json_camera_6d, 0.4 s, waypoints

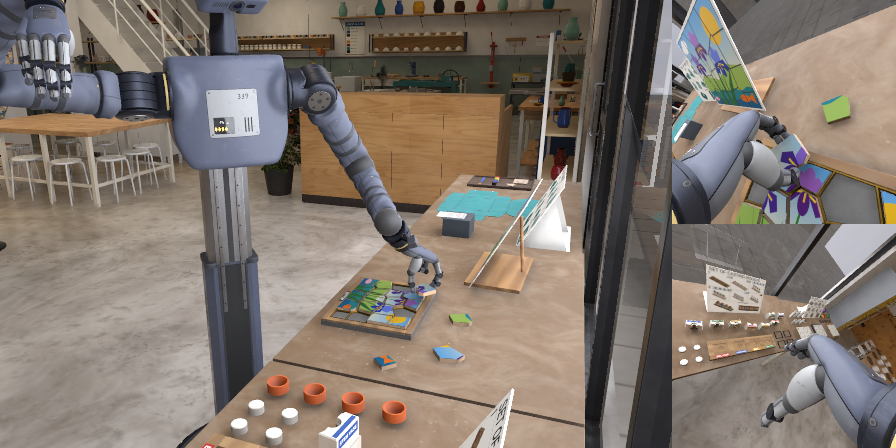R -445 -221 934, 1 96 29, 35 27 -90, 96, tips 15 -12 123, 21 106 124, 4 106 125, -13 107 122, -28 104 102. L 243 173 1569, 2 96 29, -93 12 -34, 45, tips 15 -15 124, 23 -75 126, 7 -75 125, -10 -41 57, -22 -41 52. Camera 696, -1 -96 -29
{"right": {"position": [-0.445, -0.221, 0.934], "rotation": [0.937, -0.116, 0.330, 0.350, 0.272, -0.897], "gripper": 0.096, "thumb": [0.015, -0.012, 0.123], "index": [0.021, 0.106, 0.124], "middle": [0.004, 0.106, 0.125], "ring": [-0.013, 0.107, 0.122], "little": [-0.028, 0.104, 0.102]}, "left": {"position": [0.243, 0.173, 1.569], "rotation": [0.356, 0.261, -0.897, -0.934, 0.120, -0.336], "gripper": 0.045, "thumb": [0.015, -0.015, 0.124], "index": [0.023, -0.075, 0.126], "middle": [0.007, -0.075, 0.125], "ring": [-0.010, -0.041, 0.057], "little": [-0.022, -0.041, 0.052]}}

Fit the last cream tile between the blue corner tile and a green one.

{"right": {"position": [-0.445, -0.221, 0.934], "rotation": [0.937, -0.116, 0.329, 0.349, 0.272, -0.897], "gripper": 0.096, "thumb": [0.015, -0.012, 0.123], "index": [0.021, 0.106, 0.124], "middle": [0.004, 0.106, 0.125], "ring": [-0.013, 0.107, 0.122], "little": [-0.028, 0.104, 0.102]}, "left": {"position": [0.211, 0.162, 1.627], "rotation": [0.750, 0.184, -0.635, -0.661, 0.232, -0.714], "gripper": 0.030, "thumb": [0.015, -0.022, 0.123], "index": [0.023, -0.072, 0.125], "middle": [0.007, -0.072, 0.125], "ring": [-0.010, -0.041, 0.058], "little": [-0.021, -0.041, 0.052]}}
